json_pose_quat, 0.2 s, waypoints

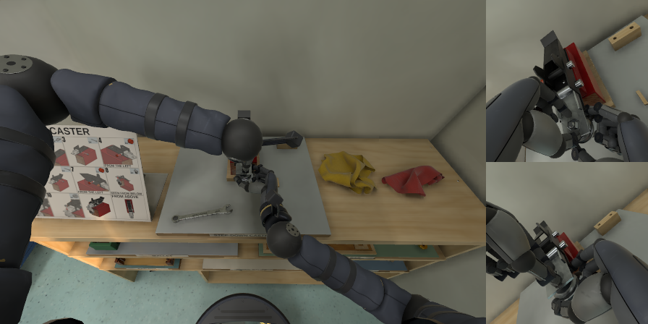R 474 -4 145, 61 75 -25, 77 -63 -1, 23, tips 14 20 124, 14 72 125, 6 45 63, -10 43 56, -22 42 51. L 476 -4 179, 0 -1 -100, -99 -10 0, 10, tips 15 -29 124, 15 -65 126, 6 -43 74, -10 -40 66, -22 -39 60. Base. Head 0 50. Camera 128 0 607, 64 0 -77, 0 -100 0
{"right": {"position": [0.474, -0.004, 0.145], "rotation": [0.266, -0.716, -0.335, -0.551], "gripper": 0.023, "thumb": [0.014, 0.020, 0.124], "index": [0.014, 0.072, 0.125], "middle": [0.006, 0.045, 0.063], "ring": [-0.010, 0.043, 0.056], "little": [-0.022, 0.042, 0.051]}, "left": {"position": [0.476, -0.004, 0.179], "rotation": [0.006, 0.743, -0.669, 0.004], "gripper": 0.010, "thumb": [0.015, -0.029, 0.124], "index": [0.015, -0.065, 0.126], "middle": [0.006, -0.043, 0.074], "ring": [-0.010, -0.040, 0.066], "little": [-0.022, -0.039, 0.060]}, "base": [0.000, 0.000, 0.000], "head": [-0.001, 0.872]}

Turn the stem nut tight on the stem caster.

{"right": {"rotation": [0.266, -0.716, -0.336, -0.551], "gripper": 0.009, "thumb": [0.017, 0.038, 0.121], "index": [0.018, 0.053, 0.121]}, "left": {"position": [0.476, -0.004, 0.178], "rotation": [0.001, 0.889, -0.457, 0.002], "gripper": 0.011, "thumb": [0.015, -0.028, 0.124], "index": [0.015, -0.066, 0.126], "little": [-0.021, -0.039, 0.059]}, "head": [-0.003, 0.872]}
